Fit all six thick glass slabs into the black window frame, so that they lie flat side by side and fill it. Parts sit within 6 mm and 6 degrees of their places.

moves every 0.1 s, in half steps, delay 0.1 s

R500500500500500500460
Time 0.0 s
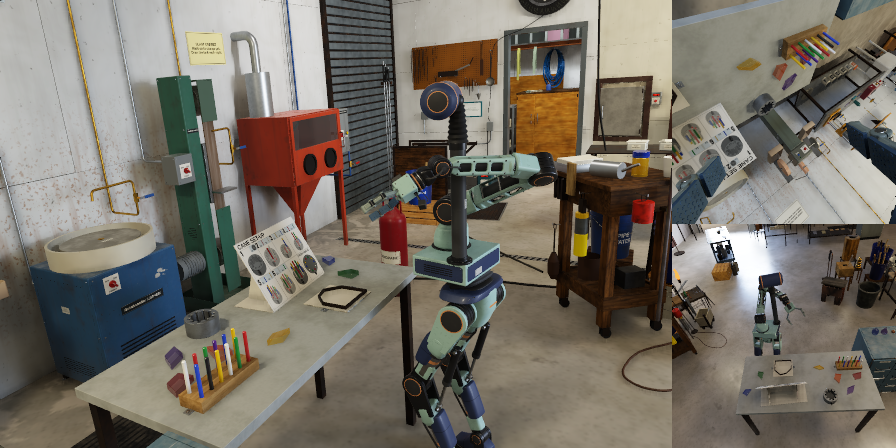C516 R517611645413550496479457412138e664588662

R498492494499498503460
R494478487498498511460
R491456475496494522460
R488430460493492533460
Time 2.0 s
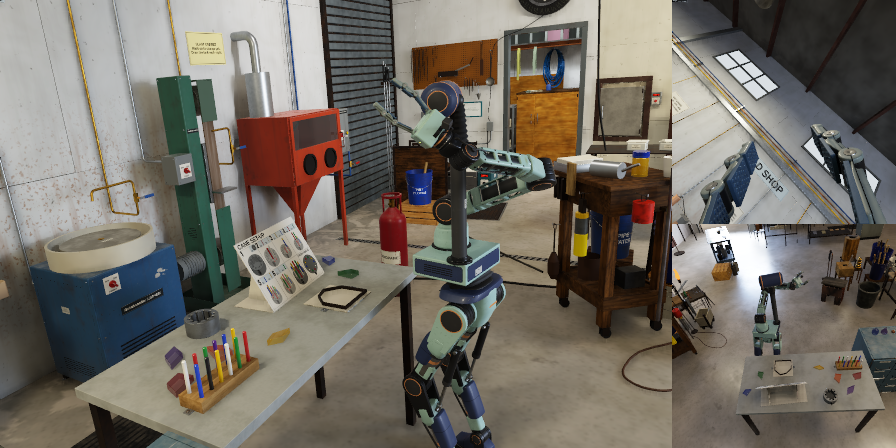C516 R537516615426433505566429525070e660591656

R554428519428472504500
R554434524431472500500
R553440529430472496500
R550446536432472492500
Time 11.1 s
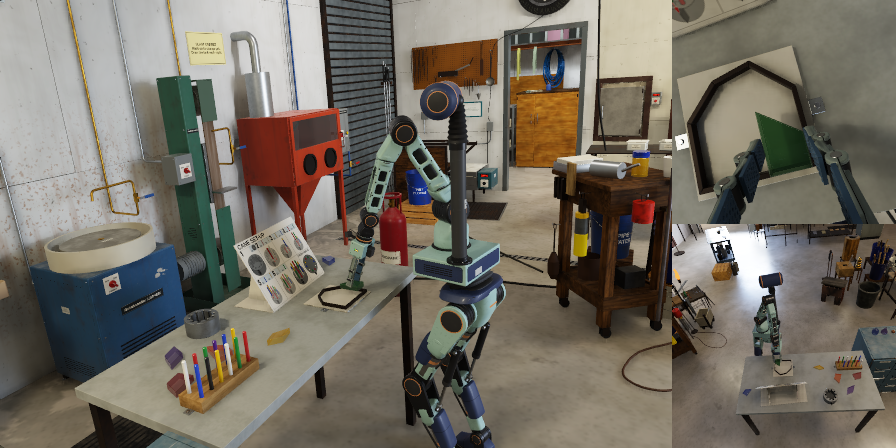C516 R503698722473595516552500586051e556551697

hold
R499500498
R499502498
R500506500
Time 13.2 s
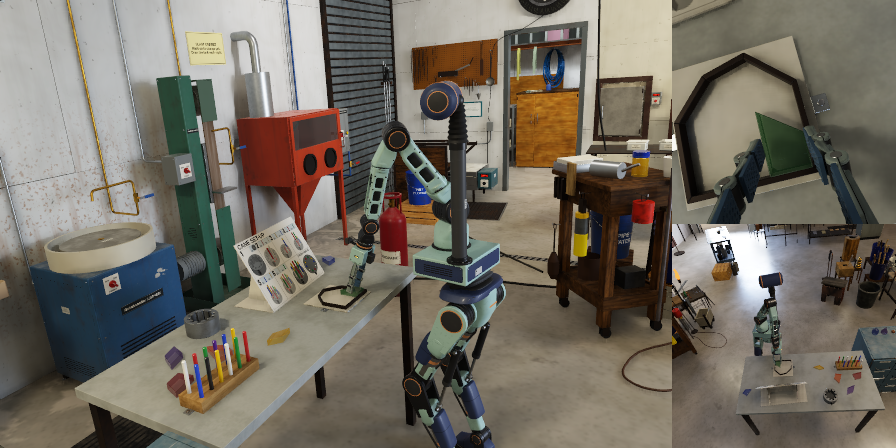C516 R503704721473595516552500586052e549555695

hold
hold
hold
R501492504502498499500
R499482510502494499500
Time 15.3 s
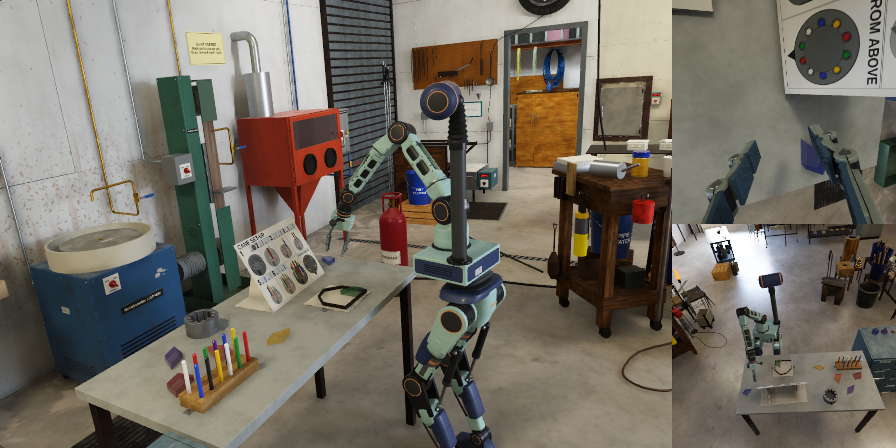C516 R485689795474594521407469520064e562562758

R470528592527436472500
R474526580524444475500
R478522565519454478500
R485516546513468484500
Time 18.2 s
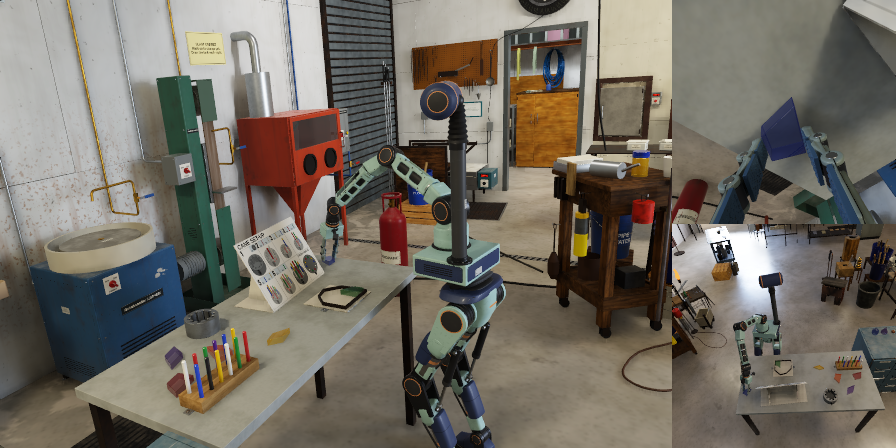C516 R476706822483594531411499454045e552586774

R502470482496512505500
R504462463493522512500
R509456434488534518500
R513456412481544522500
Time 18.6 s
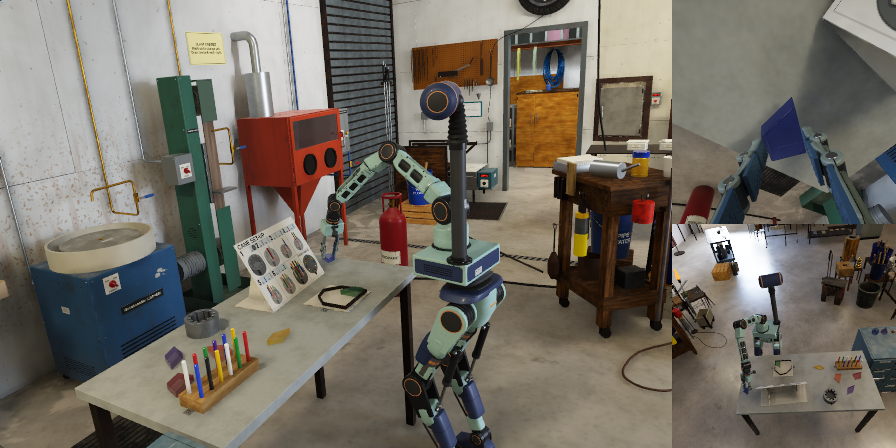C516 R477700818482594530408494462045e554580772

R515460399476554525500
R516464391472560526500
R515470385471562524500
R516474384469562523500
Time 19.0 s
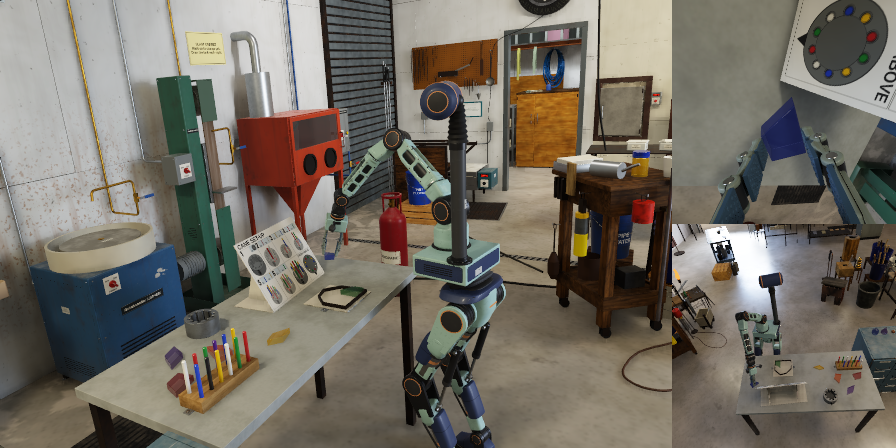C516 R480692797474594523404473501045e558565760

R515482382469564518500
R515488382468564514500
R514494380469564511500
R514496380469564511500
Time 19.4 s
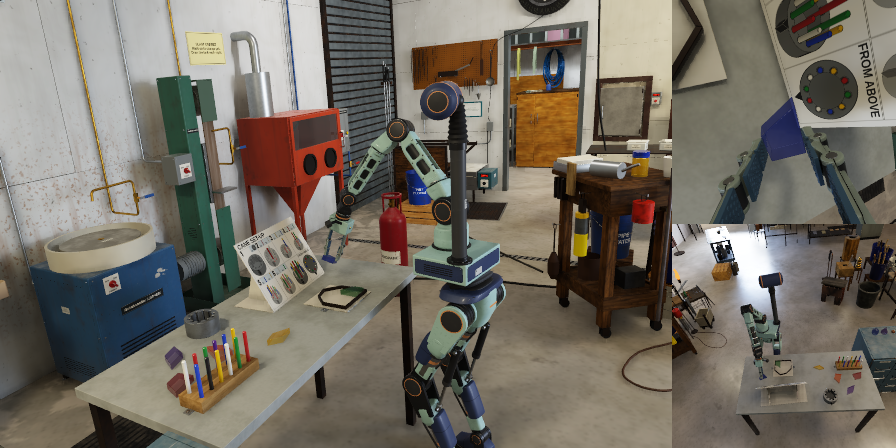C516 R483687772469594516422465551045e560555745

R514500380468564509500
R513504383468564507500
R512510389469562501500
R511512394471560493500
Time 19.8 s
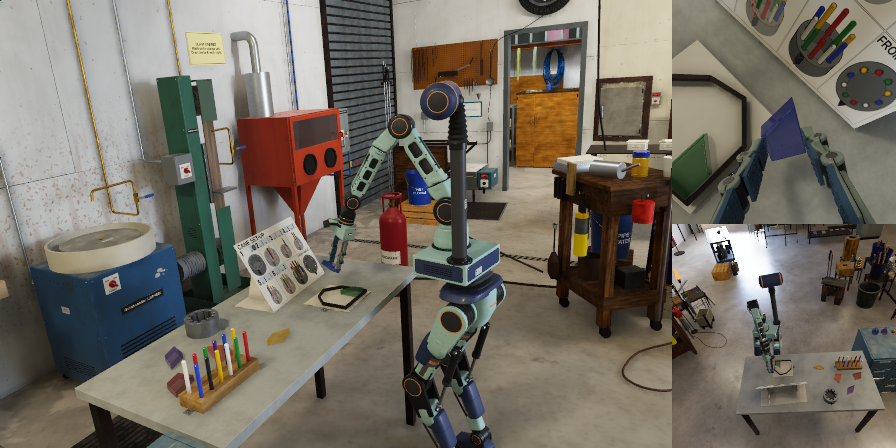C516 R486687746469594510459477588045e559550729

R510516402471556481500
R507518413474550472500
R503522421477546465500
R502522424479544461500
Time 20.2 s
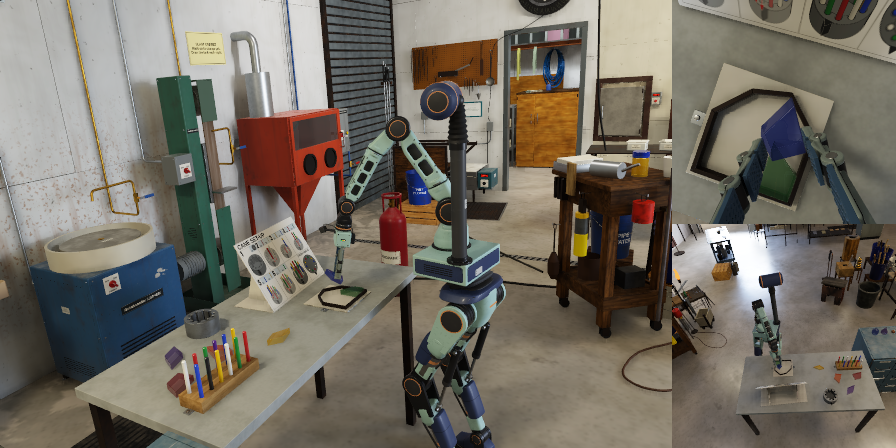C516 R488691725483599501499498600045e553552722

R503524426484544458500
R502524427486544457500
R502522431491540461500
R503520443494532466500
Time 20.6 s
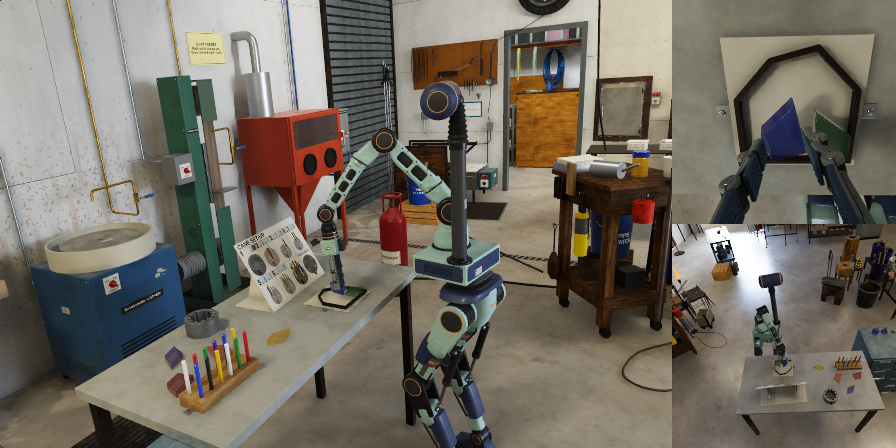C516 R488696708514598489533506594045e539562719

R502514460496524476500
R502508477497516485500
R502502492500506493500
hold
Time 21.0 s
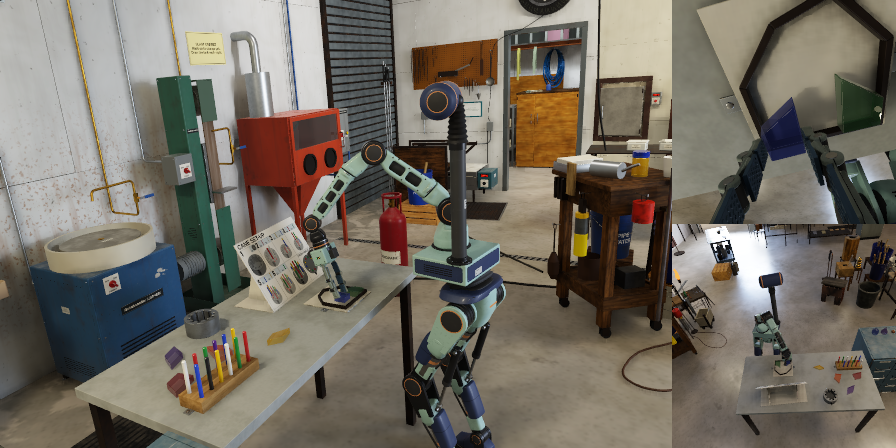C516 R488699699530594482551500586045e530571717

R499500498
hold
R500500500
R498502501
R498506501
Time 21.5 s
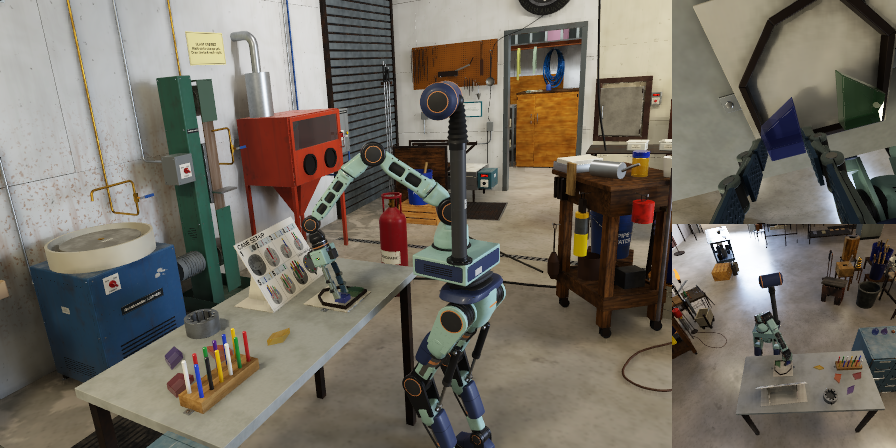C516 R489699698531593482551499586045e529572717

R498510501
R500510500
R500510500
R500510500
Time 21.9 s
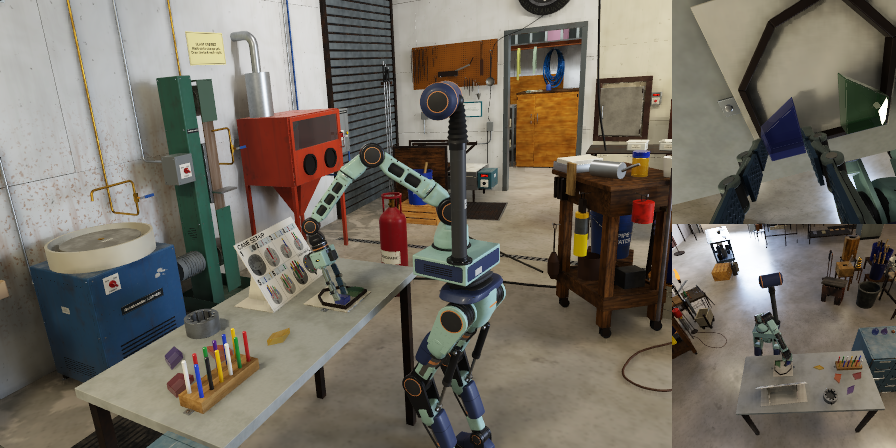C516 R488701699531593482551499586045e528573717

R500510500
R500510500
R500508500
R500506500
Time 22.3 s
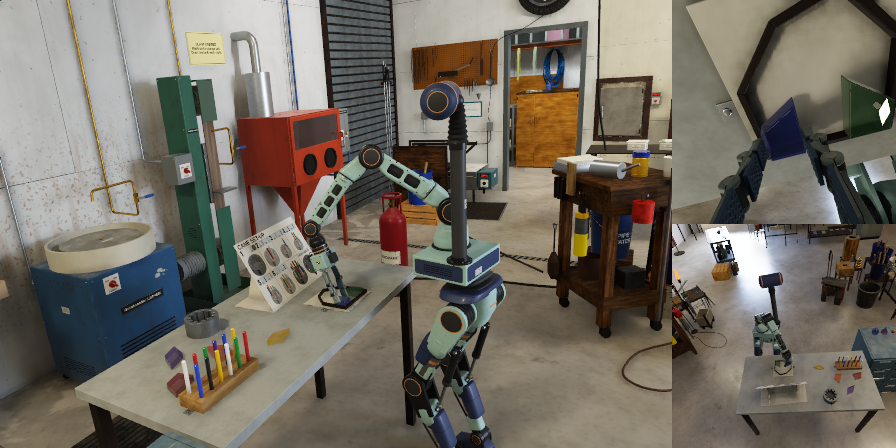C516 R488703699531593482551499586045e527575717

hold
hold
R500502500500502500510
R500502500500502500507
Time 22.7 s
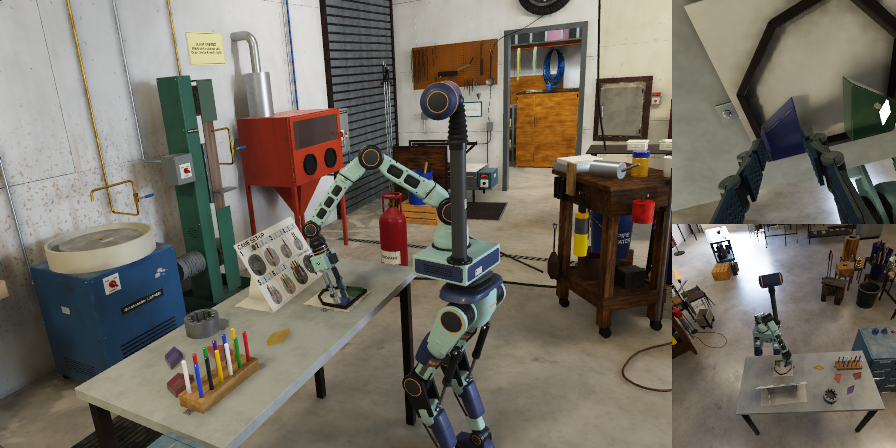C516 R488704699531593482551500586045e527575717

hold
hold
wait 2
R500490500
R501480502499500503500
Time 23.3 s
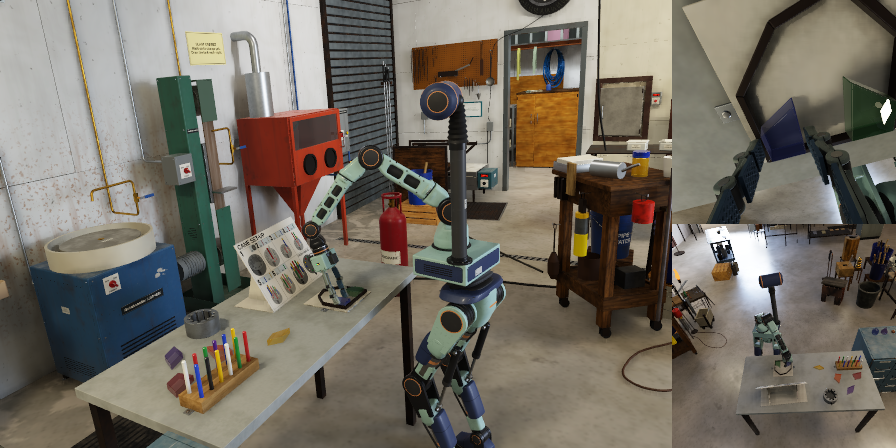C516 R488704699531593482552500585053e527575717

R503464501503500512500
R506446498506500523517
R508426494509502535500
R509410496510502544500
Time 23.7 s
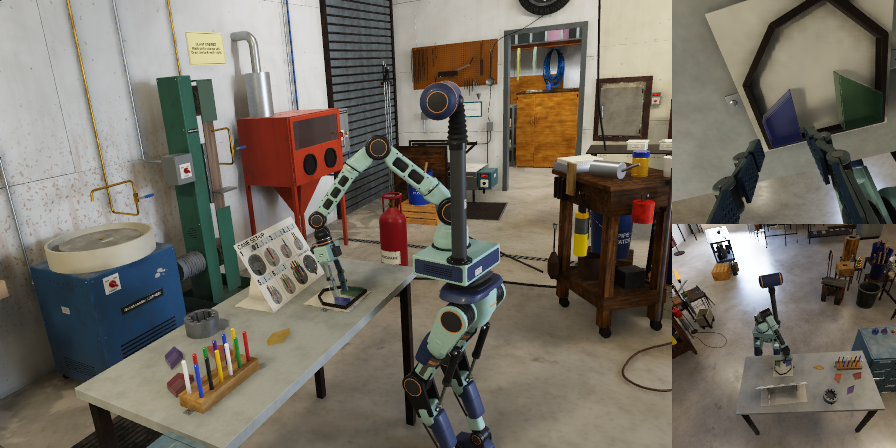C516 R489695698519597484552504585057e534566716

R511398498510502548500
R512390497510502548500
R511396498509502539500
R508412497507502532500
